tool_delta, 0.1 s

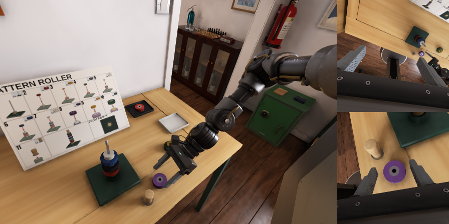R 35 540 316, -65 67 -37, -49 0 87, 68. L -324 69 182, 0 100 0, 64 0 77, 110. Camera 582, 7 62 78, 99 -11 0

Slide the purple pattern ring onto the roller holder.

R488500516 L500500500
